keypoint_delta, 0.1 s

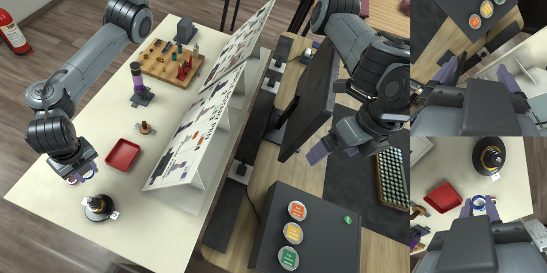R -264 641 239, 0 100 0, -66 0 -75, 31. L 336 429 228, 0 100 0, -96 0 -28, 94. Base. Camera 1610, 10 86 51, 99 -11 0

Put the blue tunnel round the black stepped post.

R503465492477499479523499521 L500500500 B500500500
